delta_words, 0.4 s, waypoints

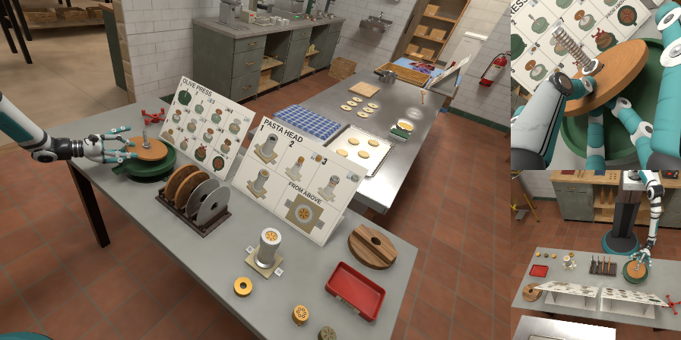R -377 628 818, 88 15 44, -14 99 -7, 8, tips 0 -12 147, 89 -29 145, 7 9 146, -7 9 146, -89 -29 145. Base. Camera 739, 9 63 77, 99 -14 0

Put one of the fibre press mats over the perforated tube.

R left 6 up 2 near 3 tipaway 0 open 4t500498500i500500500m501502501r499501500l500500500 B500500500
